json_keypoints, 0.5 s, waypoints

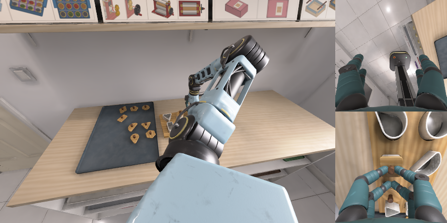R 126 -678 71, 0 0 -100, -55 83 0, 9, tips 19 -12 130, 19 13 130, -19 6 129, -19 -6 129. L 545 190 312, 0 0 -100, 0 -100 0, 112, tips 19 66 131, 19 -66 131, -19 -66 131, -19 66 131. Base. Head -70 42. Camera 81 -80 578, 25 -70 -67, -94 -34 0
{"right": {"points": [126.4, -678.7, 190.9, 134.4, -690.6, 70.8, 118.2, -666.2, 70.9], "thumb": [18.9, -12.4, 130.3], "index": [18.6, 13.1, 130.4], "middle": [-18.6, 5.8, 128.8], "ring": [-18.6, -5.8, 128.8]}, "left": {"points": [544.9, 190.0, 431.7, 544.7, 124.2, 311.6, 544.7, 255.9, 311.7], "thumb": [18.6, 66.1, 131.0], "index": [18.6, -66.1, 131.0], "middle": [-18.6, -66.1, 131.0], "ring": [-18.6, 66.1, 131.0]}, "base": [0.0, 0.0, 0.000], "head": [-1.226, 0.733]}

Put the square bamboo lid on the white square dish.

{"right": {"points": [126.3, -678.0, 190.3, 139.5, -698.2, 70.3, 113.3, -658.6, 70.2], "thumb": [18.9, -21.8, 130.7], "index": [18.6, 22.0, 130.7], "middle": [-18.6, 18.8, 130.1], "ring": [-18.6, -18.3, 130.2]}, "left": {"points": [544.8, 189.9, 431.6, 544.7, 124.1, 311.6, 544.7, 255.8, 311.6]}, "base": [-0.7, -0.4, 0.000], "head": [-1.225, 0.733]}
